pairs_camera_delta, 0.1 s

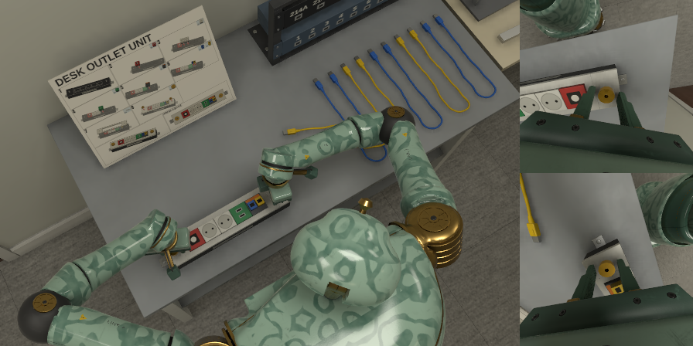R 39 48 1433, 0 33 94, 29 90 -32, 39. L -219 192 1381, 1 33 94, -99 11 -3, 39. Base. Camera 1430, -1 -33 -94

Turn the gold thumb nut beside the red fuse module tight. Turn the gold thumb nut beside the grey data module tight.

R: position x=+0 y=+0 z=-1 rotation rx=-0.2 ry=-9.3 rz=-26.4 | L: position x=+1 y=+1 z=+0 rotation rx=-0.2 ry=-9.2 rz=-25.9 | base forward=+0 left=+0 turn_left=+0.0
